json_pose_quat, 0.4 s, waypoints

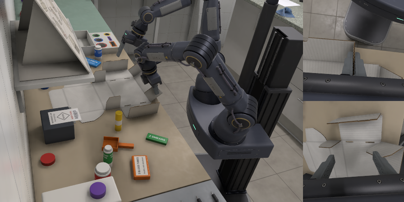R 481 -261 131, 36 10 -93, -89 -25 -38, 82. L 355 -63 60, -35 -10 -93, -27 96 0, 3. Base. Camera 618 1041 826, -18 -79 -59, -98 14 11
{"right": {"position": [0.481, -0.261, 0.131], "rotation": [0.154, -0.781, 0.594, -0.116], "gripper": 0.082}, "left": {"position": [0.355, -0.063, 0.060], "rotation": [0.181, 0.136, -0.974, 0.024], "gripper": 0.003}, "base": [0.000, 0.000, 0.000]}

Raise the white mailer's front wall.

{"right": {"position": [0.482, -0.259, 0.120]}, "left": {"position": [0.386, -0.053, 0.061], "rotation": [0.442, 0.123, -0.887, 0.058]}}
